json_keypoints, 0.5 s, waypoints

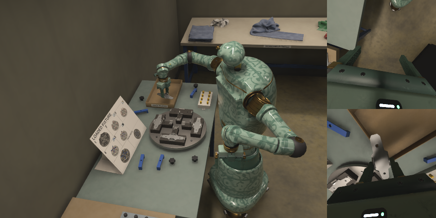R 431 -399 950, -1 -1 -100, -78 -62 1, 45. L 341 451 1045, 0 0 -100, -94 34 0, 110. Base. Camera 809 1279 2126, -16 -78 -61, -96 27 -9
{"right": {"points": [432.3, -397.5, 1070.2, 456.8, -378.2, 949.8, 405.7, -418.9, 950.6]}, "left": {"points": [340.8, 450.4, 1165.3, 280.1, 472.9, 1045.1, 402.2, 428.3, 1045.4]}, "base": [0.0, 0.0, 0.000]}

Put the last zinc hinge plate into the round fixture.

{"right": {"points": [432.1, -397.5, 1070.7, 452.6, -381.4, 950.3, 409.4, -415.8, 951.0]}, "left": {"points": [340.6, 450.2, 1165.4, 279.9, 472.7, 1045.3, 402.0, 428.1, 1045.5]}, "base": [7.7, 44.1, -0.070]}
